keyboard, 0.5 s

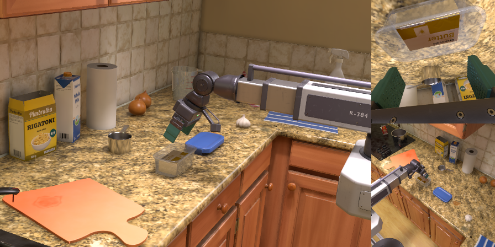R 11 527 1518, -40 90 13, -42 -6 -90, 94. Base. Camera 649, 2 31 95, 100 -7 0

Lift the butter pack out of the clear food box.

> f15
